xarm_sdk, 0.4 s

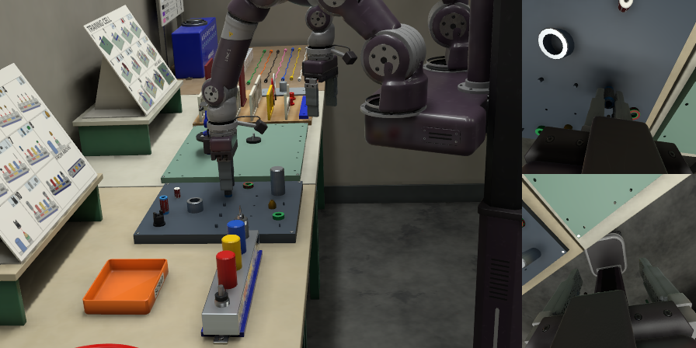R 352 -81 155, 0 0 -100, 0 -100 0, 94. L 465 202 34, 0 0 -100, 41 -91 0, 17. Base. Camera -443 1526 648, 49 -80 -35, -86 -50 -6
right.set_servo_cartesian([351.6, -80.8, 155.1, 179.9, 0.1, 0.0])
right.set_gripper_position(850)
left.set_servo_cartesian([465.3, 201.8, 33.5, -179.9, 0.3, 24.2])
left.set_gripper_position(155)
base.move(0.0, 0.0, 0.0)

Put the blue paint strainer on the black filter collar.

right.set_servo_cartesian([351.8, -80.9, 155.0, 179.9, 0.2, 0.0])
left.set_servo_cartesian([463.1, 205.8, 47.5, -179.8, 0.2, 24.2])
left.set_gripper_position(101)
base.move(0.1, 0.0, 0.0)
